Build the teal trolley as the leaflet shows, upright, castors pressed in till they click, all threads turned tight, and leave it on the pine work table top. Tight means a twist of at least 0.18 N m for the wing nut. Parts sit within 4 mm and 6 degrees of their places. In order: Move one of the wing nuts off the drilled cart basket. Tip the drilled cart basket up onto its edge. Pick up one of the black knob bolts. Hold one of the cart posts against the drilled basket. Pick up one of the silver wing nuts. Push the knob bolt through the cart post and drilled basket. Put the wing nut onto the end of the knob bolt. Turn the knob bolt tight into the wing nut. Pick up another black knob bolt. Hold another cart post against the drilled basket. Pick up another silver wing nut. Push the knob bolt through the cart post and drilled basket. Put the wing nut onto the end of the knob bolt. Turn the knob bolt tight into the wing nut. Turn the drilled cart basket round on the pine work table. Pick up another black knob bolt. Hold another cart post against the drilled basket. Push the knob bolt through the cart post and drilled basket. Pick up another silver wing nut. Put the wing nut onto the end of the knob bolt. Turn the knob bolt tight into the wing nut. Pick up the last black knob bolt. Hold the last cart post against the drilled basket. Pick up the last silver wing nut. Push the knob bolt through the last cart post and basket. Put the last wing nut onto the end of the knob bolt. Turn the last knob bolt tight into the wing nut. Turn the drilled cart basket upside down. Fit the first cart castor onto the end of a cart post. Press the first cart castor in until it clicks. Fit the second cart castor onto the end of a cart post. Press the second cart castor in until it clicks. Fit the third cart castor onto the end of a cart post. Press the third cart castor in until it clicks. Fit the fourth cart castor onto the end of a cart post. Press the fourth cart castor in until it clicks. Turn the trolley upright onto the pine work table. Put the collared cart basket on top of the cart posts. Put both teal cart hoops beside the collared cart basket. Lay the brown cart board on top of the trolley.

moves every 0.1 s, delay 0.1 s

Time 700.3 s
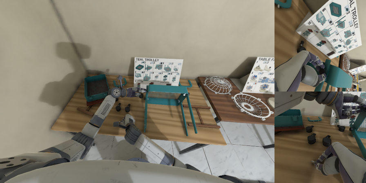C550 R472666314447584514525499597000t516538625i516553626m506544569r490540561l479540555e560637236 L513630358600503492495434425014t516469625i524440625m506439625r490457555l478458550e430629269 E505549

R500494500e502500503
R501487500500500501500e502500504 Lt500488496
R502481501e501500504
R505472502498502503500e501499504
R509464504497503506500e503499504
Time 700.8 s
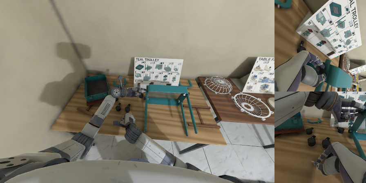C550 R472661314446583514525500597000t515538625i517553626m506544568r490541560l479540555e561637237 L513630358600503492495434425014t515469624i524440625m506439625r490457555l478458550e430629269 E505549

R515458506496504509500e505499505
R519454509495506511500e505499506
R522453511494506513500e511496514
R523456511494506515500t501505498e524492526
R524461512494506515500t502506498i501493498e529491526
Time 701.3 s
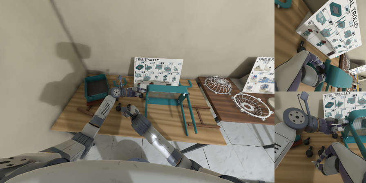C550 R481636318432572513533515593000t515538625i517553626m506544568r490541560l479540555e567635245 L513630358600503492495434425014t515468624i524440625m506439625r490457555l478458550e430629269 E505549

R525469513494505515500t501507498m500500499r499501499l500501499e521493514
R524477514494505515500t501506498m500501498e516497500
R525484514495505516500t501505499i501495499m500500499e514498494
R524490515495505516500e515499490
R524495515495505516500m500500501r500500501l500499501e514499489
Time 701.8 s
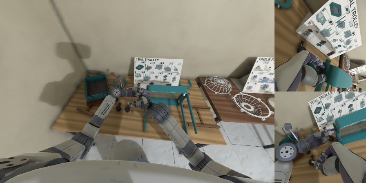C550 R493622325416553514536533588000t516538624i517553626m506544567r490542559l478541554e575633247 L513630358600503492495434425014t515469624i524440625m506439625r490457555l478458550e430629269 E505549

R523496514496505516500t500505498
R522495513496506516500
R520492512496507515500
R519490511496507515500
R519488510496507515500 Lt502489497
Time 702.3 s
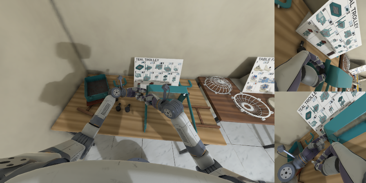C550 R505616333406526521532551580000t516538624i517553626m506544568r490541560l478540555e581633240 L513630358600503492495434425014t515469624i524440625m506439625r490457555l478458550e430629269 E505549

R519486508496508514500
R517488506496508514500
R517491506496509515500
R518499506496509515500
R519507505496508515500
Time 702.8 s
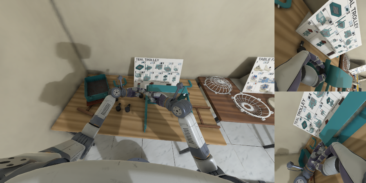C550 R514610337406504533528564571000t516538624i517553626m506544568r490541560l478540555e579634236 L513630358600503492495434425014t516469624i524440625m506439625r490457555l478458550e430629269 E505549

R521519504496507516500
R521528504496506516500
R522537505496506515500
R521542505497505514500
R517539507497504512500
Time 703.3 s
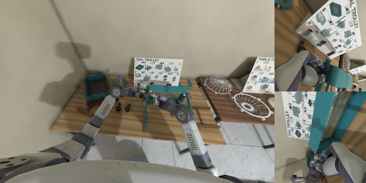C550 R525620340413480545516576563000t516538624i517553626m506544568r490541560l478540555e578635224 L513630358600503492495434425014t516469624i524440625m506439625r490457555l478458550e430629269 E505549

R512530510498503509500
R505518515499502505500
R500507518499501502500
R497500519
R497499517
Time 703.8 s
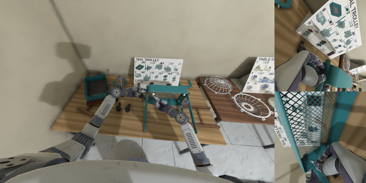C550 R530633347419469550507580560000t516538624i517553626m506544568r490541560l478540555e579634226 L513630358600503492496434425014t516469624i524440625m506439625r490457555l478458550e430629269 E505549

R498498512
R499498508
hold
R500500501
hold
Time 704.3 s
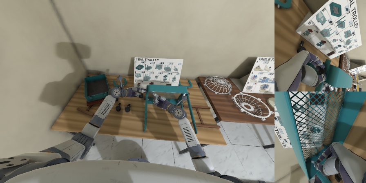C550 R529633353419470550507580560000t516538624i517553626m506544568r490541560l478540555e577635232 L513630358600503492495434425014t516469624i524440625m506439625r490457555l478458550e430629269 E505549

hold
R499500501
R498500501
R496500502500501500500
R494500503
R493500503501501499500
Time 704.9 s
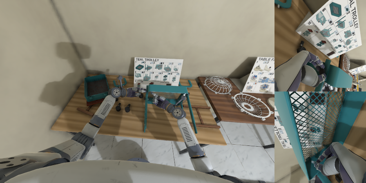C550 R528633354419470551508580560000t516538624i517553626m506544568r490541560l478540555e576635232 L513630358600503492495434425014t516469624i524440625m506439625r490457555l478458550e430629269 E505549

R495500502
R496500501500500500500
hold
R499500500
hold
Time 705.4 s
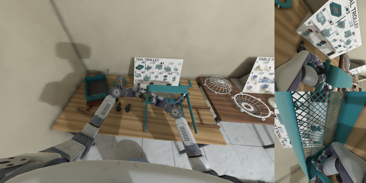C550 R526633355419470551509579560000t516538624i517553626m506544568r490541560l478540555e574635233 L513630358600503492495434425014t516469624i524440625m506439625r490457555l478458550e430629269 E505549

hold
Lt501489497i498506498
hold
hold
R500499500
R499499500
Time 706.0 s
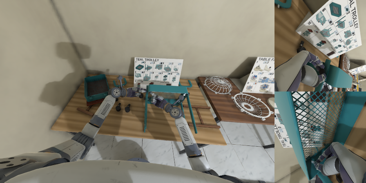C550 R525633355419470551509579560000t516538624i517553626m506544568r490541560l478540555e574635233 L513630358600503492495434425015t515469624i523440625m506439625r490457555l478458550e430629269 E505549

R497500501
R497500501
R497500500
Lt500491497i500505498m500504498
R499500500 Lt500489497m500505498
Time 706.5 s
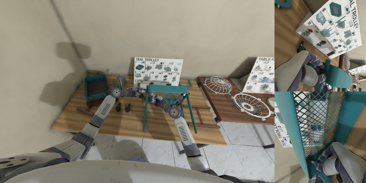C550 R524633355419470551508579560000t516538624i517553626m506544568r490541560l478540555e573635233 L513630358600503492495434425015t515469624i523440625m506439625r490457555l478458550e430629269 E505549

hold
Lt500490498
hold
Lt501489497
L501500500502500500500
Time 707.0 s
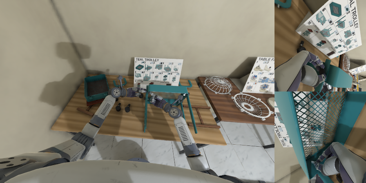C550 R524633355419470551509579560000t516538624i517553626m506544568r490541560l478540555e573635233 L513630358600503491495434425015t515469625i524440625m506439625r490457555l478458550e430629269 E505549

L501500500513500499500
L501500500524501498500
L501499499529501497500e491503490
L501500499530500497500e487500494
L501501500530500497500e495501494
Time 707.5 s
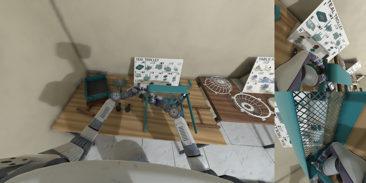C550 R524632355419470551509579560000t515539624i517553626m506544568r490541560l478540555e573635233 L513630358600503491493469405014t516468624i524439625m506439625r490457555l478458550e427630265 E505549

L501501500531501497500
L501501500530501498500
L501500500531500498500
L501500499531500497500
L501501499531501497500
